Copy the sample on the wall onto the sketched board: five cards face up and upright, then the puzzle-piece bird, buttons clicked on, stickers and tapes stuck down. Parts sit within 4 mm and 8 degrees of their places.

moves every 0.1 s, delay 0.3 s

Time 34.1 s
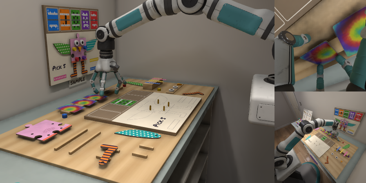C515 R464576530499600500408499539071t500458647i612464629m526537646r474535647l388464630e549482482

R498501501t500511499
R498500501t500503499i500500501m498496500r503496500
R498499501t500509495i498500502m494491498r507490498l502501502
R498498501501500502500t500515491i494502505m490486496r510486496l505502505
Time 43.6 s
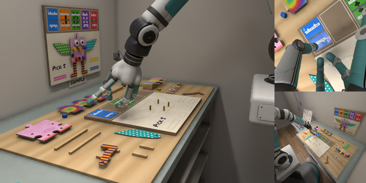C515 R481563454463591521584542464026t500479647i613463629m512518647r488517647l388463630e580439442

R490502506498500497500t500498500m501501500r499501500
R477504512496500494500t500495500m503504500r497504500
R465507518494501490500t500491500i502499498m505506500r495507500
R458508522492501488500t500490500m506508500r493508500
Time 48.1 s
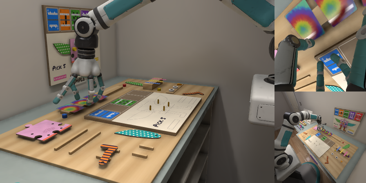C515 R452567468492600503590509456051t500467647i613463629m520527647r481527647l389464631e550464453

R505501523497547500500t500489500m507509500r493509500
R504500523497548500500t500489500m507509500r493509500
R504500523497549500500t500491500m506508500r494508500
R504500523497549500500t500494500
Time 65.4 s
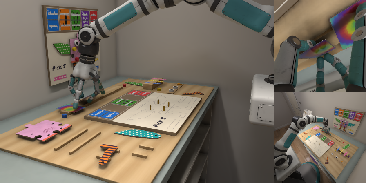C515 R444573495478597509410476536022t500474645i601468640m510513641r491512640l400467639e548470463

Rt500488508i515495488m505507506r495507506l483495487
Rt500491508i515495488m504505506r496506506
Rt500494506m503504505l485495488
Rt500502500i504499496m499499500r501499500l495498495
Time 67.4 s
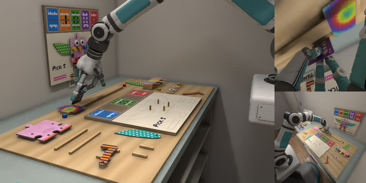C515 R443565495461591515416458533000t500492647i612464629m506506650r494505650l387464629e555460461

R504480499i494502505l506502505
R503488499t500507496i494502504l506502505
Ri494502504l506502504
Ri493502504r509491493l506502504
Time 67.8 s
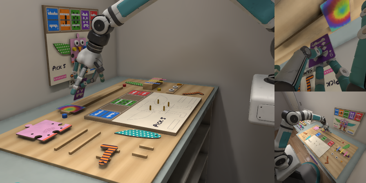C515 R444557495460591515416458533000t500493646i606466635m506506647r494505650l394466635e558457460

Ri493502504l505501503
R503499501499503501500t500506496i493502504m494494495l506501503
R508499503495511502500t500505497i494502503m494495496r507493495
R513499505491520503500t500504498i495501503m495496497l503501502
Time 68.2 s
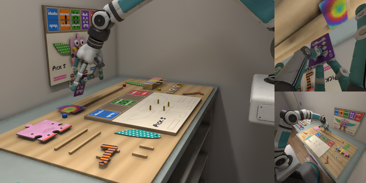C515 R444555495461591515416458533000t500493646i598468640m506506647r495504650l401468640e558457460

R520500507486530505500t500504498i499500501r506494496l502501501
R525500508483538507500t500503498i502499499m495497497r506495496l500501500
R527500509481541507500i504499498l498500499
R526500509480542507500t500503499i505499497r506496497l496499497
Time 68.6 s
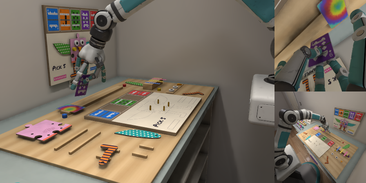C515 R447556496461591515428459556000t500492646i591470644m507506647r495504650l406469643e562454460

R526501510480543507500i505499497m496497498l496498497
R527501509481543507500i504499498r505496497l496498497
R527501509481543506500i503499498l496499498
R527500509480543506500i503499498
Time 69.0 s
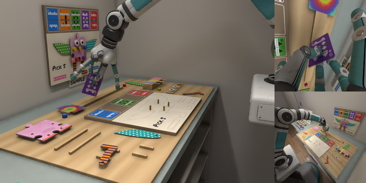C515 R459556500460591514481477596000t500492647i595469642m506506647r494505650l405469642e568449461

R526500509480542506500m496497497l498499499
R527501509480542506500
R527501509481542506500
R526500509481542506500l499500499
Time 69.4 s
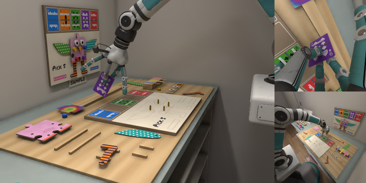C515 R470557504460591513546508588000t500492647i599468639m507506647r494505650l400468639e575444462

R526500508480542506500i501499499
R526501509480542505500
R526501509481541505500
R523503508483536504500
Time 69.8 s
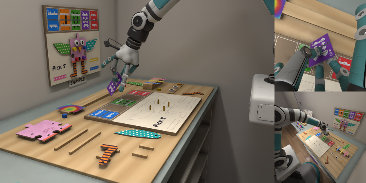C515 R481557507459590512586534537000t500492647i600468639m507506647r494505650l400467639e582441462

R515510505489524503500
R508516502495512502500
R506517499
R508515497
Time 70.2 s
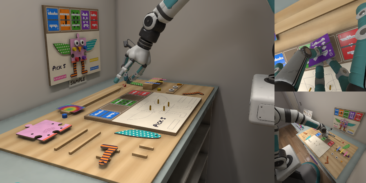C515 R492559511459591511587542475000t500492647i601467638m507506647r494505650l399467638e586439463

R509512496
R509509497
R506506498
Rt500503498
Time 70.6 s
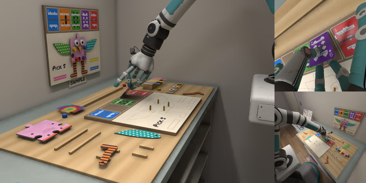C515 R494566510459590511585543468000t500492647i601467638m507506647r494505650l399467638e584440464

hold
hold
hold
hold
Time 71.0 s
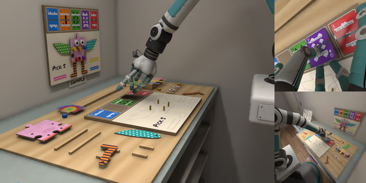C515 R496568509458590512584543468002t500491647i601467638m507506647r494506650l399467638e584440464

hold
R500500501t500502499m498499499r502497498
R499500501t500501500m499500500r500499500
R499499501t500499500m500501500r499501499
Rt500499500m501501500r499501498
R502499500t500498500
R505500498t500498500m501501500r499502499
R508503497t500494500i501500500m502503500r497504499l499500500
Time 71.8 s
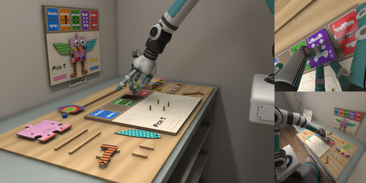C515 R495568510458590511585543468004t500490647i601467638m507507647r493508651l399467638e584441464

R509507497t500492499i506498496m503506499r496507498l494498496
R508509497t500490499i508498494m505509499r495509498l492497494
R508510496t500494500i508498494m504507500r496507499l492497493
R513506494i506498495m502505500l494498495
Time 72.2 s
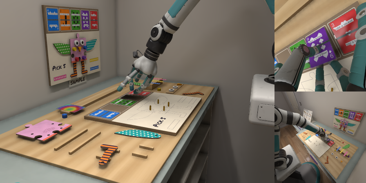C515 R498570509459590511585543468010t500486647i602467638m509509647r492510648l398467638e584440464

R518499492i504499497l496499496
R516488494i502499498
R509480497t500501500
R502478500
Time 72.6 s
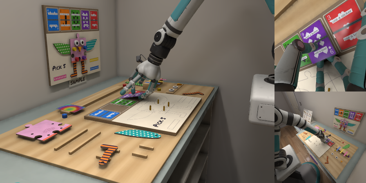C515 R502573506459590511585543468026t500478647i611464631m512516647r487517647l389464631e586439463

R498481501r501500500
R498488501l499500500
R500495501
hold
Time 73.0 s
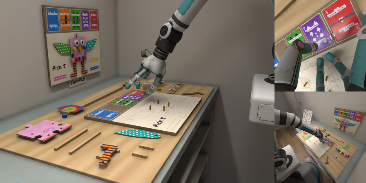C515 R505565505459590511585543468026t500479647i613463629m512517646r487517647l388464629e592436459

hold
R494500497503491498500t500498500m501501500r499501500
R485501492506480495500t500495500m503504500r497504500
R476501488510469493500t500491500m505507500r495507500
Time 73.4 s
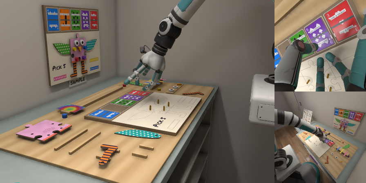C515 R504563505459590511585543468026t500479647i613463629m512517646r488517647l387464629e592436459

R469501485513461491500t500490500m506509500r493508500
R467502484514458490500t500489500m507509500r493509500
R467502483514457490500t500489500m507510500r493509500
R467502483512456491500t500489500m507510500r493510500
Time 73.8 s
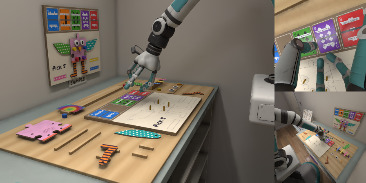C515 R496564501463593508593536506038t500473647i613463629m515522646r485522647l387464629e585439460

R466502484510456492500t500489500m507510500r493510500
R466502484509456492500t500489500m507510500r493510500
R467501484508455492500t500489500m507509500r493510500
R467501484507454493500
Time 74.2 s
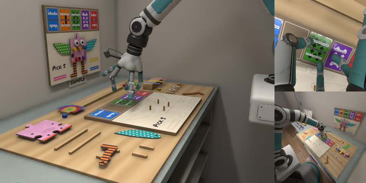C515 R481565494474596506571515569065t500459647i613463629m524533646r476533647l387464629e572446460

R466502484507454493500r497504500
R466502483506454493500
R467502483504454494500
R467501485502454494500
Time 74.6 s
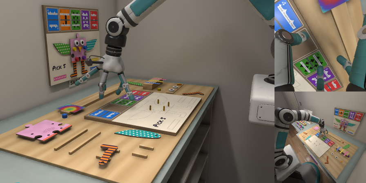C515 R465567486483599503510499600090t500447647i613463629m531542646r469543647l387464629e559456459

R467502485501455494500
R469503485501458494500
R474504486501463495500
R484507492501476498500
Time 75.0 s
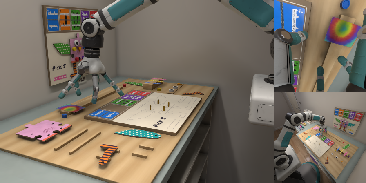C515 R450568479493600500442496581091t500446647i613463629m531543646r468544647l387464629e546471458

R494510497500490500500
R499507500500497500500
hold
hold
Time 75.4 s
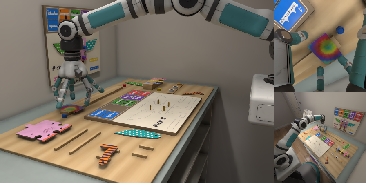C515 R440571474500600500412500547091t500446647i613463629m531543646r468544647l387464629e538485457

hold
R500503501500501501500t500504500m498497500r502497500
R499507501t500507500m496495500r504494500
R498508502t500510500m494492500r506492500
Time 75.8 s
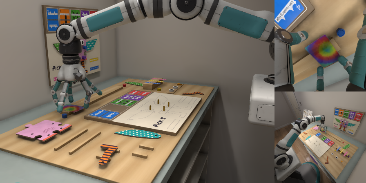C515 R440573474501600500411501546091t500446647i613463629m531543646r468544647l387464629e538486457

R497506503t500511500m493491500r507491500
R497503503t500511500m493491500r507490500
R498504502t500511500m493491500r507490500
R498504502t500511500m493490500r507490500
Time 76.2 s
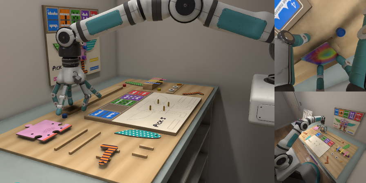C515 R438576475499600500412499547074t500456647i613463629m526536646r473537647l387464629e537489457

R499504502t500511500m493490500r507490500
R500504502t500500499m493490500r507489499
R501505501m494489500r507489500
R501505500500500499500t500503499m497494500r504493500
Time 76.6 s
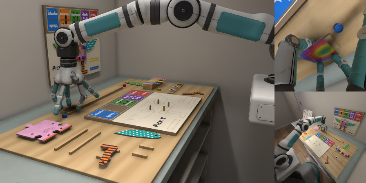C515 R436576476498600501412498547052t500468648i613463629m519528647r480529647l387464629e536492458

R502504500500500500500t500513497i498501502m498496497r503495497l501500501
R503501500501500503500t500520493i495502504m496492494r505492494l504501504
R502497501503500506500t500521491i494502505m494489493r507488493l507502506
R500493501505500509500i494502505r505491495l507502506
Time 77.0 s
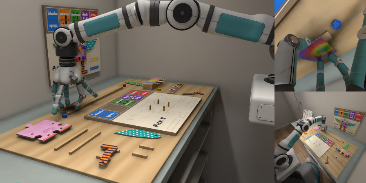C515 R435575476497600501412496547043t500468647i612463630m515523647r484524647l387464629e536493458

R498490502506500512500i494502505m497496498r503496498l506502505
R497487503506501513500i494502505m499499500l506502505
R498486503506501513500i494502504l506502505
R497488502504500509500i494502504
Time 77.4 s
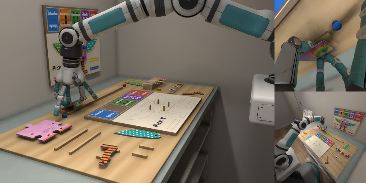C515 R436574476485599508413483546024t500472646i605466636m509513641r490513641l394466636e540480455

Rt500512495i494502504m499498500r501498500
Ri493502504m498497499
Rt500488508i515495488m505506506r495506506l487496489
Rt500490508m504505506r497505506
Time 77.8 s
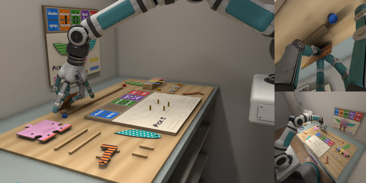C515 R434571477474596513416471545012t500489638i598468641m509513641r491513641l400468640e544473454

Rt500490506m505506504r496506504
Rt500505498i503499498m498497498r502497498l498499498
Rt500501500i502499498m499500500r500499500l498499498
R505497499502500504500t500503501i501500499m498498501r502497501
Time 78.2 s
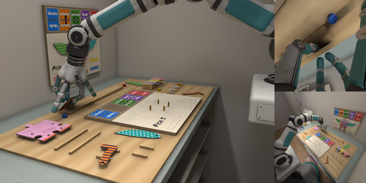C515 R434571477474596513416471545026t500480646i611464631m512517646r488517646l389464631e544472454

R508494497504500508500t500501502
R507491497505500508500t500503501m498497501r502497501
R503491499504500507500t500505500m497496500r503496500
R500493501t500505500m497496500r503495500
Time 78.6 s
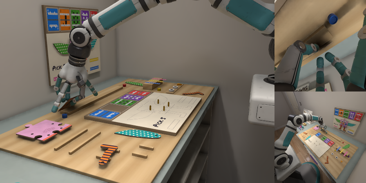C515 R435570476468593516418464544021t500483646i613464629m511515646r489515647l387463629e547468453

R498493503t500505500m497495500r504495500
R498494503t500505500m497496500r504495500
R500496502t500505500m497495500r504495500
R501497501t500505499m496495499r505494501
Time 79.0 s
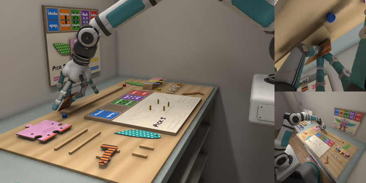C515 R435567476463591519420458542010t500488647i613464629m508511647r492511647l387463629e550465452

R500497501t500505500m495494502r505494501
R500496501t500503498i499500501m495494499r505494498l501500501
R501494500t500506495i495501504m494494493r506493492l504501504
R502488500t500509493i494502505m493493490r507492490l506502505
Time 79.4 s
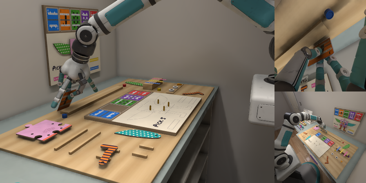C515 R434566477463591519420458543002t500493647i613464629m507508650r494507651l387463629e549465452

R502482500i494502505l506502505
R503478500t500507496i494502505m494494494l506502505
R504478499t500506497i494502505r506492494l506502505
R504485499i494502504l506502505
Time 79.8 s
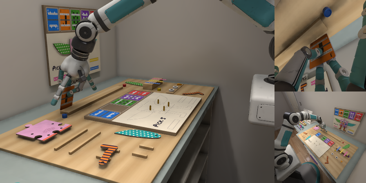C515 R435561476463591519420458543000t500495645i608465633m506507647r494506648l393465634e551463452

Ri494502504r507492494l506502504
Ri494502504
Ri493502504
R502499500501499500500t500505497i493502504m495494495r506493495l504502503
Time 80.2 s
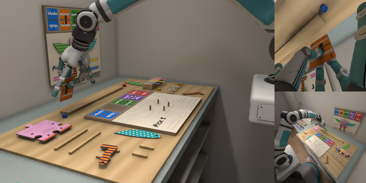C515 R436555476463591519420458543000t500495645i600467639m506507647r494507647l399467639e553460451

R505499501503492499500t500503498i493502504m495495496r505494496l505502503
R509499501507483497500t500503499m496496497r505495497
R516499501512472494500t500502499i499501501r504495497l501500500
R520499501515462492500i502500499
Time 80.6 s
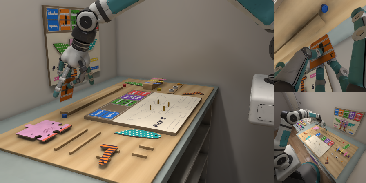C515 R436555476462591519417458537000t500495645i593470643m506507647r494507648l404469642e554460451

R522500502517458491500i504499498
R522501501518456491500i505498497m496497498l498499499
R522501501518456491500t500502499i505498497r504496497l497499498
R522500501518456491500i504498497l497499498
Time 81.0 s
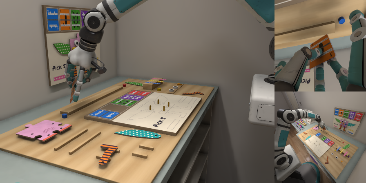C515 R444556476462591519408466481001t500494646i593470644m507507647r494507648l405469642e559455451

R523500501518456491500i504499498l497499498
R522500501518456491500i503499498
R522500501519456491500l498499499
R522500501519456491500i501500499l498499499
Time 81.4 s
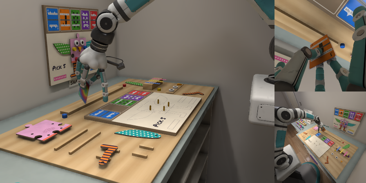C515 R453556477462590519440491421001t500494646i598468640m507507647r494507648l402468640e565449451

R522500502518457491500i502500499m497497498
R522500502518457491500l499500499
R523501501518457491500l499500499
R523501501518456491500
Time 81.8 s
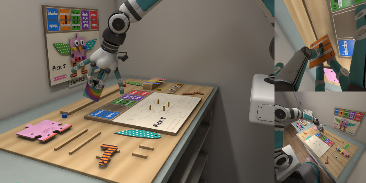C515 R462557477462590519503522402001t500494646i600468639m507507647r494507648l399467639e571445451

R522500501518457492500
R520500501517460492500
R515507501512470494500
R509514501507483497500
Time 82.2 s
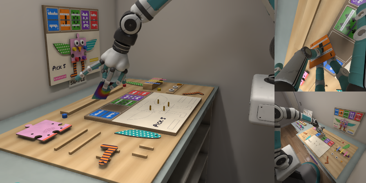C515 R472557477461590518564541435001t500494646i601468639m507507647r494507648l398467638e578441450

R507517500503493498500
R507516498
R509514497500500500500i500499500
R510511497
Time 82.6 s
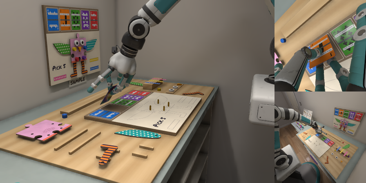C515 R476563477461591518583543463001t500494646i601468639m507507647r494507648l398467638e578441451

R507506498
Ri500500499
Rt500502499i501500499
Ri500500499
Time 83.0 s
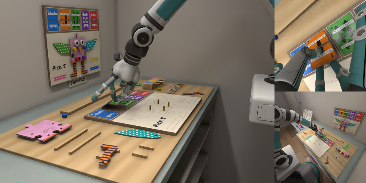C515 R479568476461590518583543464001t500494646i602467638m507508648r494507648l398467638e577441451

Rm497497498
R500500500t500501500m499499499r501498499
R500501501t500499500i500500501m500501500r500501500
R500501501
R500499501t500499500m501500500r500500499
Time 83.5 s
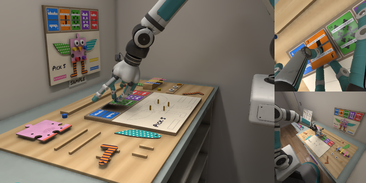C515 R479568476461590518583543463001t500494646i601467638m507508648r494507648l398467638e576442451

R503498500t500499500i499500500m501501500r499500500
R507499498t500497500m501502500r499502500
R509502497t500493499i503499498m503504499r496505499l497499498
R509505496t500490500i508498494m504506499r496507499l493498495
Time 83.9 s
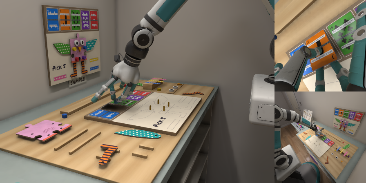C515 R479568476462591518583542463005t500492646i601467639m508509648r493509648l398467638e576442451

R508509497t500490500i509497493m504507499r495508499l492497494
R508510497i507498494r497505500l493498494
R513507495i505498496m501503500
R519501493i503499497l498499498
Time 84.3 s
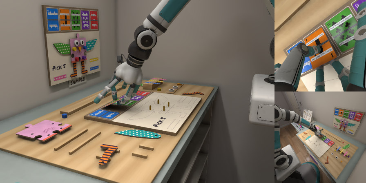C515 R482570474461591518583542463017t500484646i606466635m511513647r490513647l394465635e577441450

R516490494l496499496
R509481497i501500499l496499496
R503478499
R499479501
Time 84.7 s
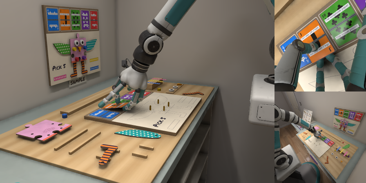C515 R488573472462591518583542463026t500479646i612464630m512517647r488517647l390464632e581439449

R498486502l498499498
R500494501
hold
Rl496499496
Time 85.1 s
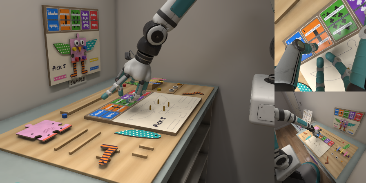C515 R489564471461590518583543464026t500479646i613463629m512517647r488517647l390465632e586437448

Rt500499501m501501500r500501500
R504498495501500495500
R508497488502501489500
R513497478504503481500
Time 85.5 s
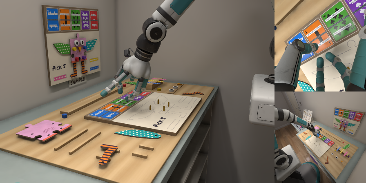C515 R488563471462591518583542463026t500479646i613463629m512517647r488517647l390464632e586437448

R518496470505505473500
R519495466505505469500
R519495466505504470500
R516496473504503476500
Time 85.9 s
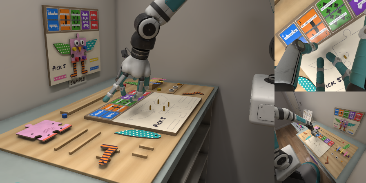C515 R494562463489596524590520461028t500478647i613463629m513518647r488518647l390464632e581439444

R511497482503503484500
R507498492502502491500
R504499498
hold
